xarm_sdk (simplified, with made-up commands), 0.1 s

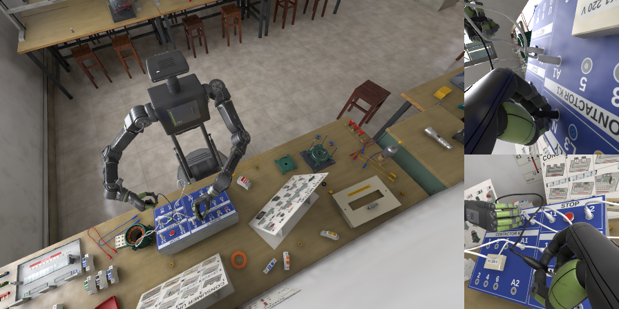R 431 -305 974, -1 86 -50, 100 4 4, 0, tips 18 36 106, 19 56 107, 6 45 63, -10 43 56, -22 42 51. L 610 -132 946, 73 -41 -55, 56 82 12, 0, tips 14 -40 123, 21 -59 127, 4 -50 125, -13 -47 122, -28 -49 110. Base. Camera 942 -69 2018, -48 18 -86, 43 90 -4
right.set_servo_cartesian([431.5, -304.9, 974.5, 175.1, -59.7, 96.7])
right.set_gripper_position(0)
right.move_thumb(18.4, 35.8, 106.2)
right.move_index(18.7, 56.1, 107.1)
right.move_middle(6.5, 44.7, 63.2)
right.move_ring(-10.0, 42.9, 55.8)
right.move_little(-21.9, 42.1, 50.5)
left.set_servo_cartesian([609.6, -131.6, 946.0, 168.1, 55.8, 136.0])
left.set_gripper_position(0)
left.move_thumb(13.7, -39.5, 123.2)
left.move_index(20.6, -58.6, 127.1)
left.move_middle(4.2, -50.0, 124.6)
left.move_ring(-12.9, -47.0, 121.9)
left.move_little(-27.7, -48.9, 109.6)
base.move(0.0, 0.0, 0.0)

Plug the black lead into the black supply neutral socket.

right.set_servo_cartesian([432.9, -305.3, 973.7, 175.4, -59.8, 96.4])
right.move_thumb(19.2, 45.9, 101.2)
right.move_index(20.8, 46.6, 101.9)
right.move_middle(6.5, 44.2, 63.6)
right.move_ring(-10.1, 43.2, 55.7)
right.move_little(-21.4, 41.7, 50.8)
left.set_servo_cartesian([609.2, -131.2, 943.5, 167.5, 55.1, 135.8])
left.move_thumb(17.0, -58.3, 115.6)
left.move_index(20.0, -41.0, 120.4)
left.move_middle(4.7, -46.1, 122.6)
left.move_ring(-12.8, -47.0, 121.9)
base.move(0.0, 0.1, 0.0)
